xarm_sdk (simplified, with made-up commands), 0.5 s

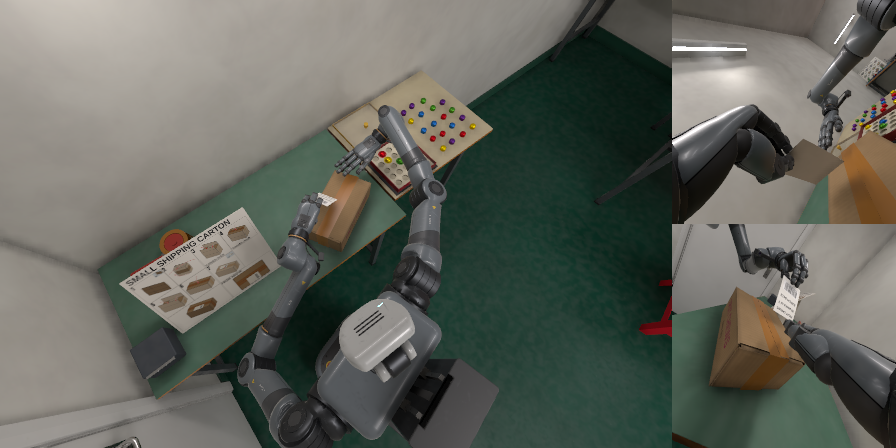R 494 -542 900, 9 34 -94, 28 90 35, 27, tips 58 103 74, 33 143 96, 6 150 106, -21 141 101. L 483 -280 1023, 38 -70 -60, -11 61 -78, 0, tips 17 -38 122, 24 -52 123, 6 -52 123, -13 -40 64. Base. Camera 112 49 1968, 26 -30 -92, -79 -62 -2
right.set_servo_cartesian([494.4, -542.1, 900.3, 159.6, -0.6, 163.1])
right.set_gripper_position(238)
right.move_thumb(58.1, 103.0, 73.9)
right.move_index(33.4, 143.0, 96.2)
right.move_middle(5.6, 149.8, 105.5)
right.move_ring(-21.5, 141.0, 101.2)
left.set_servo_cartesian([483.3, -280.3, 1023.1, -127.7, 9.0, -158.1])
left.set_gripper_position(0)
left.move_thumb(17.5, -37.6, 121.8)
left.move_index(24.0, -52.4, 123.1)
left.move_middle(5.6, -52.3, 123.0)
left.move_ring(-13.2, -40.2, 64.0)
base.move(0.0, 0.0, 0.0)

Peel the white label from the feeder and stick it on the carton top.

right.set_servo_cartesian([493.3, -541.8, 901.3, 160.0, -0.4, 163.1])
right.set_gripper_position(234)
right.move_thumb(57.3, 103.6, 74.0)
right.move_index(32.9, 142.7, 97.0)
right.move_middle(5.6, 152.2, 101.1)
right.move_ring(-21.5, 144.0, 97.2)
left.set_servo_cartesian([493.8, -347.0, 1015.6, -127.7, 9.0, -156.5])
left.set_gripper_position(1)
left.move_thumb(18.3, -44.0, 120.2)
left.move_index(24.0, -47.4, 122.0)
left.move_middle(5.6, -48.3, 122.2)
left.move_ring(-13.2, -40.4, 59.3)
base.move(-0.1, 0.0, 0.0)
